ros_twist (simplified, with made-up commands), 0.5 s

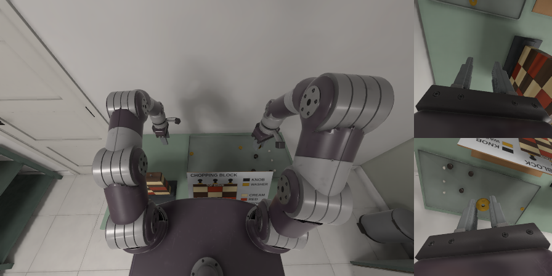R 387 -239 370, 0 0 -100, -44 90 0, 27. L 505 234 247, -7 -1 -100, -100 0 7, 40. Base. Head 0 54. Camera 16 0 947, 58 0 -81, 0 -100 0

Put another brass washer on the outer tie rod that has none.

right_twist: {linear: {x: 0.001, y: -0.001, z: 0.000}, angular: {x: 0.00, y: 0.00, z: 0.00}}
right_gripper: {position: 0.000}
left_twist: {linear: {x: 0.074, y: -0.173, z: -0.217}, angular: {x: 0.02, y: -0.06, z: 0.02}}
left_gripper: {position: 0.040}
cmd_vel: {linear: {x: 0.000, y: 0.000}, angular: {z: 0.000}}
head: {pan: 0.00, tilt: 0.00}
